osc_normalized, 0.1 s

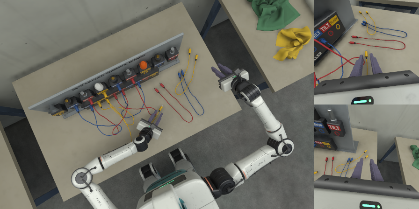R 527 -503 240, 70 -1 -71, -1 -100 0, 26. L 466 -134 59, 40 -58 -71, -82 -57 0, 26. Base. Camera 389 -86 1284, 10 -6 -99, -46 -89 0

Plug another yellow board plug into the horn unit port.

[0.000, 0.000, 0.000, 0.000, 0.000, 0.000, 0.59, 0.030, -0.029, -0.032, 0.001, 0.000, -0.017, 0.59, 0.000, 0.000, 0.000]
